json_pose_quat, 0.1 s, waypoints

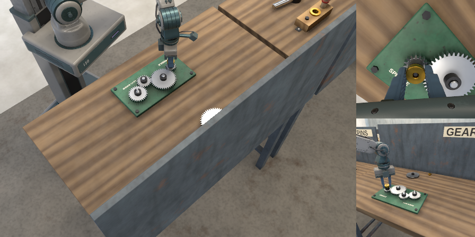R 504 80 64, 0 1 -100, 56 -83 -1, 29. Camera 1015 -685 1132, -27 44 -85, 85 53 0
{"arm": {"position": [0.504, 0.080, 0.064], "rotation": [0.004, -0.956, -0.293, 0.000], "gripper": 0.029}}

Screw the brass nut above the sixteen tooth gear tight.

{"arm": {"position": [0.504, 0.080, 0.063], "rotation": [0.003, -1.000, -0.022, 0.003], "gripper": 0.000}}
